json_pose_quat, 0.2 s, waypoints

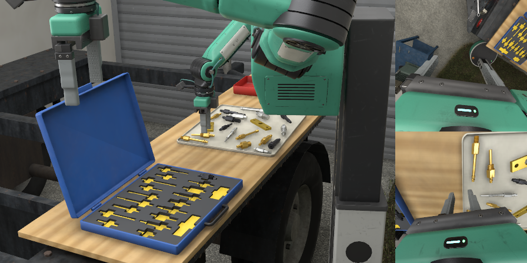R 345 -466 81, -1 1 -100, -13 -99 -1, 33. L 389 559 551, 0 0 -100, 0 -100 0, 110. Base. Camera 64 1437 827, 15 -92 -37, -99 -15 -4
{"right": {"position": [0.345, -0.466, 0.081], "rotation": [0.003, -0.998, 0.065, 0.003], "gripper": 0.033}, "left": {"position": [0.389, 0.559, 0.551], "rotation": [0.001, 1.000, 0.000, -0.001], "gripper": 0.110}, "base": [0.000, 0.000, 0.000]}

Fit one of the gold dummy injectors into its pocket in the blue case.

{"right": {"position": [0.353, -0.518, 0.081], "rotation": [0.000, -0.999, 0.048, 0.001]}, "left": {"position": [0.389, 0.559, 0.550]}}
